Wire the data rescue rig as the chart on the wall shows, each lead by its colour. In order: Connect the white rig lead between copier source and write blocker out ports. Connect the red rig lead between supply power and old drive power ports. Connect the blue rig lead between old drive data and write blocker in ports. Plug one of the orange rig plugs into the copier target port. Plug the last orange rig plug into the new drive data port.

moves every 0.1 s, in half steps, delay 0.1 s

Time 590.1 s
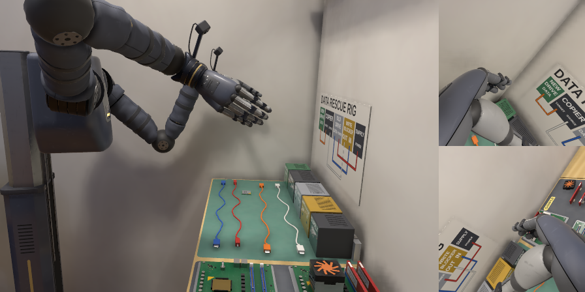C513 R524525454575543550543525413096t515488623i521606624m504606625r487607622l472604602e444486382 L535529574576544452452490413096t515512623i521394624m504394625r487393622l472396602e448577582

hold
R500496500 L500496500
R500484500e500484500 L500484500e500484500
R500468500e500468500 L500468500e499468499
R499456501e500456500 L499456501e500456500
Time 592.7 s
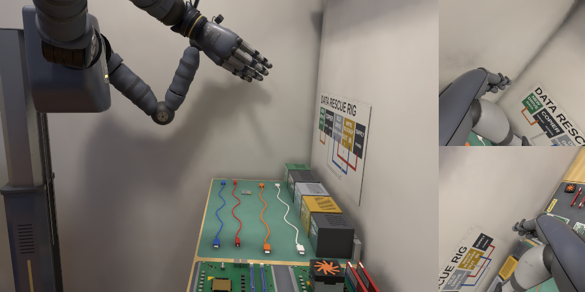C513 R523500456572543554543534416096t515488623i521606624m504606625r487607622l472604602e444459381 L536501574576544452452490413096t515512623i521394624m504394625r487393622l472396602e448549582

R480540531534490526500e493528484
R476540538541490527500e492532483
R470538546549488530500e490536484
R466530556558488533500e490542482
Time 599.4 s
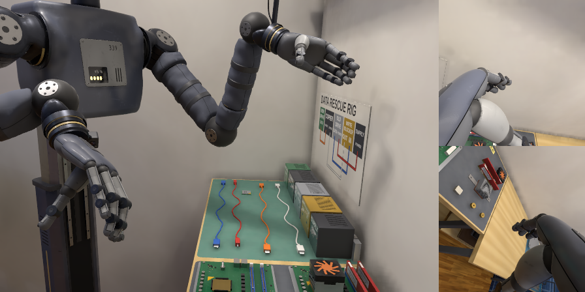C513 R454563362486582445597501477096t515488623i521606624m504606625r487607622l472604602e362540371 L557502421513544411403489480096t515512623i521394624m504394625r487393622l472396602e504549494

B502500506
B498500517
B499500531
R508502500 L508504500 B500500544
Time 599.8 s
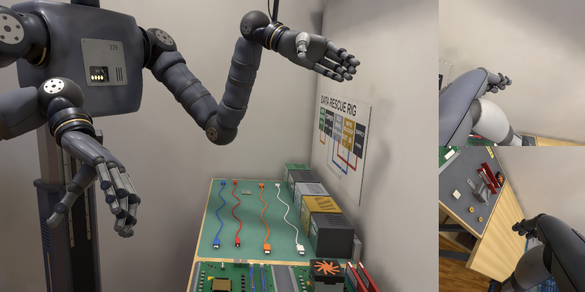C513 R459561363489582444598500480096t515488623i521606624m504606625r487607622l472604602e367540368 L558500426516543411403490477096t515512623i521394624m504394625r487393622l472396602e507549494

B500500554
L506502503 B500500562
R499496504 B500500568
L494496506 B500500573
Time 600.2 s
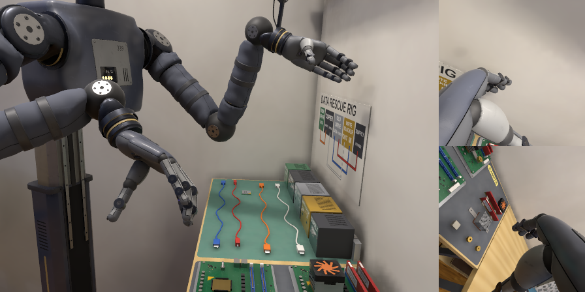C513 R481562373498582443600500497096t515488623i521606624m504606625r487607622l472604602e386541364 L568501452531544416408490461096t515512623i521394624m504394625r487393622l472396602e505549510

B500500576
L503502500 B500500577
B500500576
B500500572
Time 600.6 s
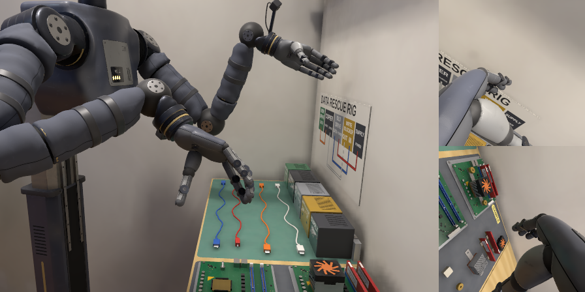C513 R502562390510582444599500517096t515488623i521606624m504606625r487607622l472604602e415541362 L572501485547544423418490444096t515512623i521394624m504394625r487393622l472396602e497549531

B500500566
B500500558
B500500548
R500502497 L501500496 B500500537
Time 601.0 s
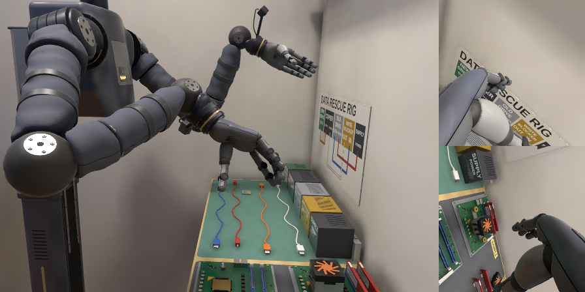C513 R520562412521582447593500536096t515488623i521606624m504606625r487607622l472604602e440541366 L569501519562543434431490428096t515512623i521394624m504394625r487393622l472396602e487549548

B500500525
R497500497 L499498496 B500500513
R496498496 L500498494
R499500496
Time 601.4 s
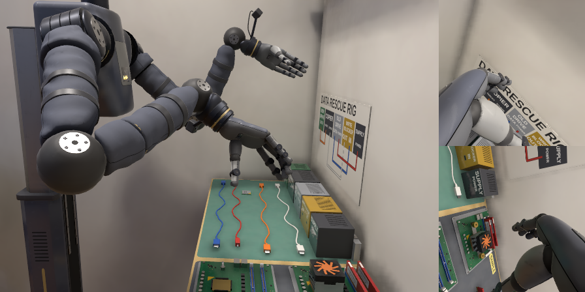C513 R525562421525582449590500544096t515488623i521606624m504606625r487607622l472604602e450541369 L566501532567543440437490423096t515512623i521394624m504394625r487393622l472396602e481549555

hold
hold
hold
hold
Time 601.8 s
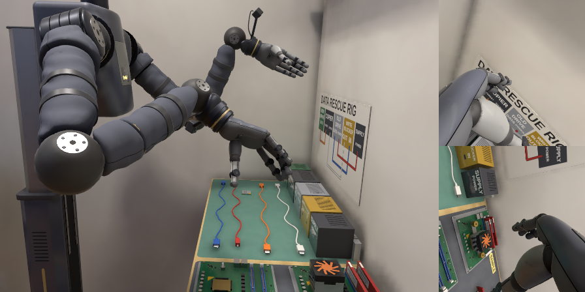C513 R525562420525582449590500544096t515488623i521606624m504606625r487607622l472604602e449540369 L566501531567544440437490423096t515512623i521394624m504394625r487393622l472396602e481549554

hold
hold
Lm500502500
Li498500500m500519499r500511501l500502501
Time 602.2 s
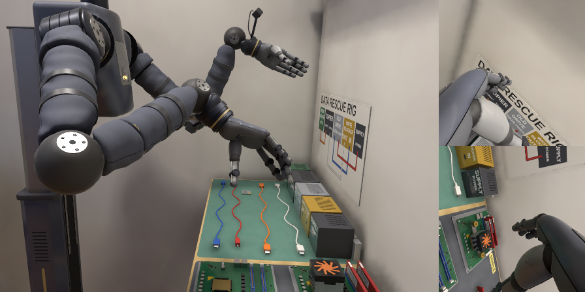C513 R525562420525582449590500544096t515488623i521606624m504606625r487607622l472604602e449540369 L566501531567544440437490423096t515512623i521394624m504394625r487393622l472396602e482549554

Li496500500m500544485r500542494l502524507
Li495500500m502555462r502563467l506554496
Lm502541456r503550448l507561468
Li498500500m502517469r502523457l505538455
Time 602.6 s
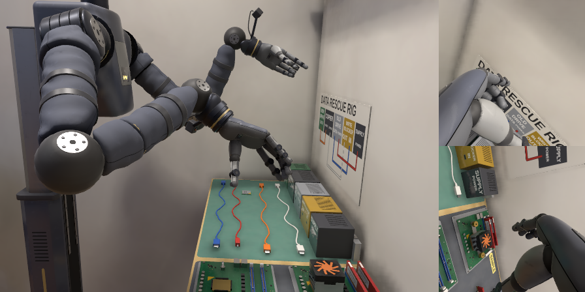C513 R525562421525582449590500544096t515488623i521606624m504606625r487607622l472604602e449540369 L566501531567544440437490423076t515512623i517395624m505448599r488450602l476438605e482549554

Ll501511465
Lm500501494l500500486
Lm500500496r500500498l500498495
Rm500498500 Lr500500498l500499497
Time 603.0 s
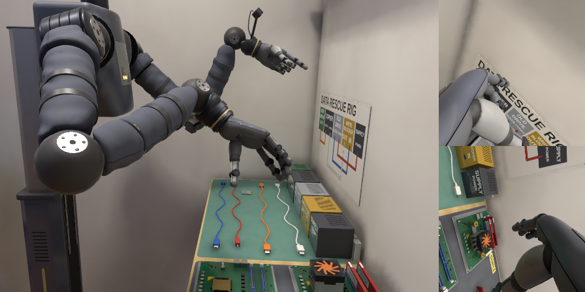C513 R525562420525582449590500544096t515488623i521606624m504606625r487607622l472604602e449540369 L566501531567544440437490423072t515512623i515395624m506457576r490461570l478462563e482549554

Ri498500500m500481499r500489501l500498501 Lr500500498
Ri496500500m500456485r500458494l502476507 Lr500500498l501500499
Ri495500500m502445462r502437467l506446496 Ll501500499
Rm502459456r503450448l507439468 Lr500500499
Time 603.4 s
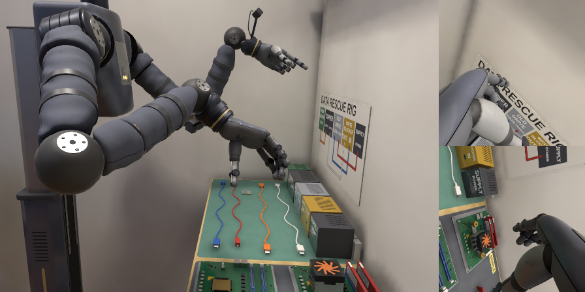C513 R525562420525582449590500544086t515488623i518605624m504572617r487577620l473589608e449540369 L566501531567544440437490423072t515512623i515394624m506456575r490461568l479461560e482549554

Ri498500500m502483469r502477457l505462455 Lr500499499
Rl501490466
Rm500499494l500501484 Lr500499499
Rt500501500i500499500m500500496r500501495 Lt500499500i500501500
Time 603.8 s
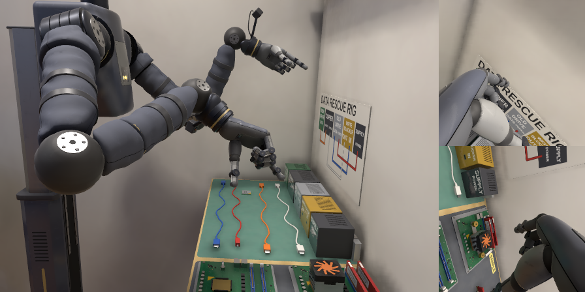C513 R525562420525582449590500544072t515488623i515605624m506544578r490539571l478539564e449540369 L566501531567544440437490423072t515512623i515394624m506456575r490460567l479461560e482549554

R503504503500500497500t500509501i500491501m500500497l501500496 L500508506503504503500t500491502i500509502e498498518
R507510510500498494500t500513501i500489501 L500520511506510509500t500488501i500512501e497494545
R513516518499496493500t500515501i500485501 L501534521510516513500t500485501i500515501e492490569
R520522526500496492500t500513500i500486500 L501548530515520516500t500489500i500512500e488490568
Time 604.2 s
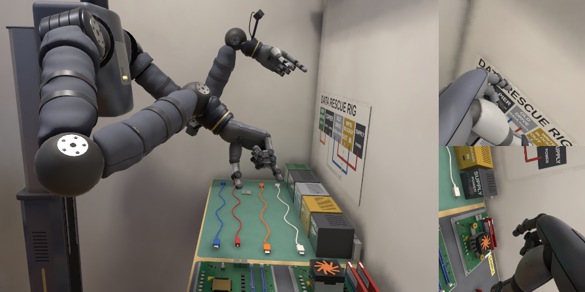C513 R527563422528581449589498545056t515498624i516595625m506544575r490540566l479539559e449541370 L566504532562548438434490426056t515502625i516406625m506456575r490460566l479461560e481549559

R522524528500498489500t500513500i500487500 L501556533518524519500t500489500i500512500
R522526526500500489500t500514500i500488500 L501558533520526520500t500488500i500512500
R522526526500500492500t500513500i500488500 L503558531520526517500t500488500i500512500
R522526526500500492500t500510500i500489500 L503560531523526514500t500490500i500512500
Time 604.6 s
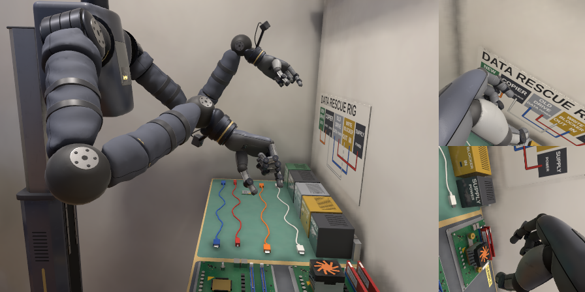C513 R532569427534579449589491546031t515515624i516578625m506544575r490540566l479539559e450547374 L566517539543564436423489437034t515488625i516421625m506456575r490460566l479461560e478547571

R522526528501500493500t500508500i500495500 L501562533523526514500t500491500i500505500
R521526527501502493500t500502500i500496500 L501562533523524511500t500496500
R522526526t500503500i499498500 L500562531524524510500t501489498i501514497m500500498r500500498l500500499
R522526526501504496500t500503499i500495499m500500499r500500499 L500562531524526510500t500497500i499503500m500500499r500500499l500501500
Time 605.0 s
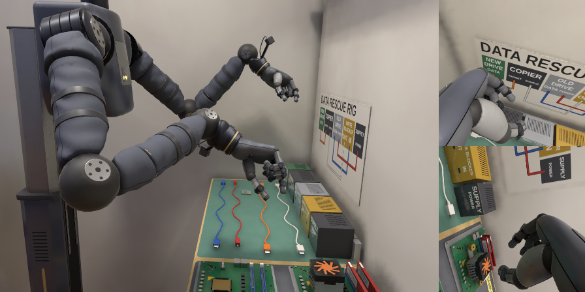C513 R536574433537578449588487545019t515523624i516571625m506544574r490540566l479539559e451552381 L565529546527576441414491449021t515478625i516428626m506456575r490460566l479461560e475546579

R524526527501504496500t501513497i501486497m500500497r500500497l500500498 L501562530525524509500t501489498i501510498m500500499r500500499l500500499
R524526527501506496500t500504499i500496499m500500499r500500499l500501500 L500564531527524507500t499502501i499495501m500500501r500500501l500500501
R522526526501508499500t501508498i501493498m500500498r500500498l500500499 L500564531528524506500
R522526526501508501500t499493502i499508502m500500502r500500502l500500501 L498564530530522504500t499505501
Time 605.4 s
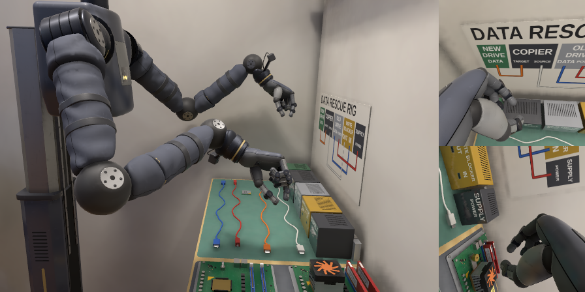C513 R542580439537577448590484541007t516531623i516562624m506544572r490540565l479540558e454557389 L565545554509589455406493467011t516472624i516435625m506456574r490460566l479461559e472545584

R524526524501508501500 L498566530530520504500
R524526524501510501500 L500566528528520503500
R522526526501510501500 L498564527530520502500
R524528527503510503500 L498564527533518502500
